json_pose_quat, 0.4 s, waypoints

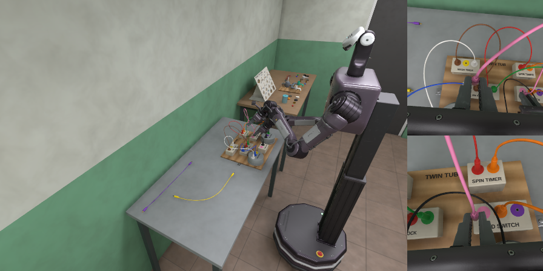R 559 -225 85, 62 -5 -79, -8 -100 0, 11. L 570 -47 279, 61 -5 -79, -8 -100 -1, 11. Base. Camera 232 1292 1095, 39 -74 -56, -90 -44 -4
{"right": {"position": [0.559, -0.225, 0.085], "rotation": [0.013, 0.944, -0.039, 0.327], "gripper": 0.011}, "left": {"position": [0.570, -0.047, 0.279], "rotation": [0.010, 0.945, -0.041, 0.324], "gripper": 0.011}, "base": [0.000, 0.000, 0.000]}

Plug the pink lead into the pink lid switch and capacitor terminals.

{"right": {"position": [0.571, -0.242, 0.083], "gripper": 0.000}, "left": {"position": [0.570, -0.048, 0.279], "gripper": 0.000}}
